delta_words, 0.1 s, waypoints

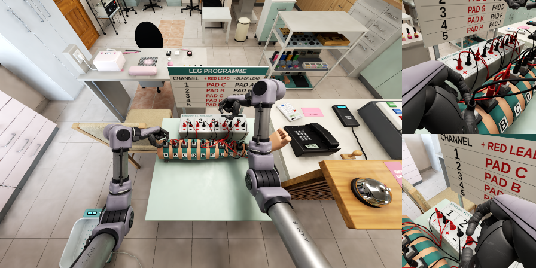R 107 503 387, -46 80 -38, -43 17 88, 8, tips 16 30 109, 22 63 109, 5 43 74, -11 40 66, -27 38 60. L -179 609 298, 52 80 -31, -44 -6 -90, 1, tips 16 -35 108, 22 -55 110, 5 -45 63, -12 -43 55, -28 -41 51. Base. Head 0 60. Camera 1571, 0 87 50, 100 0 0

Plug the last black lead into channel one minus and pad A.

R down 1 tipleft 1t500499500i500501500m500500500r500500500l500500500 L right 1 down 9 near 3 tipright 1 open 1t504479488i499519486m500500500r500500501l500500500 B500500500 E501500
